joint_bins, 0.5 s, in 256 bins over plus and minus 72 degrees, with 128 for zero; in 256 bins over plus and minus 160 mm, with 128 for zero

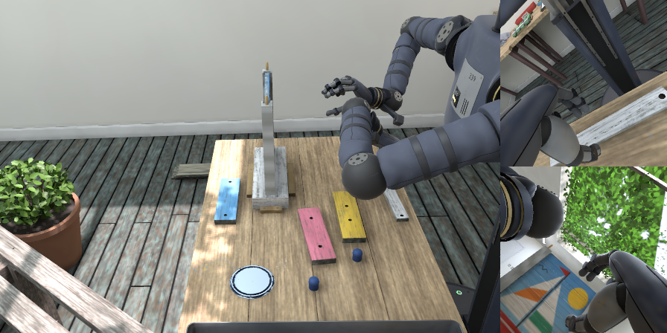R joints 28 80 -81 139 -92 -60 119, 414 -192 227, 93 28 -26, 16 32 93, 61, tips 15 9 124, 24 84 125, 7 85 125, -10 40 66, -22 39 59. L joints 68 6 -92 103 103 -82 -78, 251 -69 61, 0 0 -100, 99 13 0, 50, tips 15 -14 125, 23 -79 125, 6 -79 125, -10 -40 66, -21 -39 60. Torso joints 685. Base. Camera 524 1024 779, 9 -84 -53, -100 -7 -5

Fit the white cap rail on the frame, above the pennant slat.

128 128 128 128 128 128 128 162 128 128 128 128 128 128 128 128 128 128 128 128 128 128 128 125 127 125 125 125 129 124 133 128 128 128 128 128 128 128 128 128 128 128 128 128 128 128 128 128 128 128
